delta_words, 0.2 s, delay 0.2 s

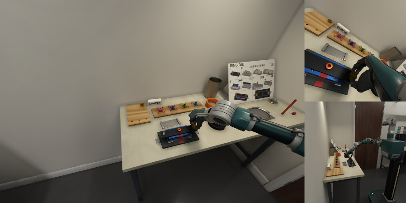R 225 479 403, -3 100 1, -8 -1 100, 22, tips 14 28 124, 23 66 126, 6 64 125, -10 41 57, -22 41 52. Base. Head -11 38. Camera 552, 0 62 79, 100 0 0

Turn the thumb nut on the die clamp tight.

R left 2 down 1 away 1 tipnear 1 cw 49 tipleft 1 close 14t501505499i499497499m500498499r500501499l500501499 B500500500 E501500
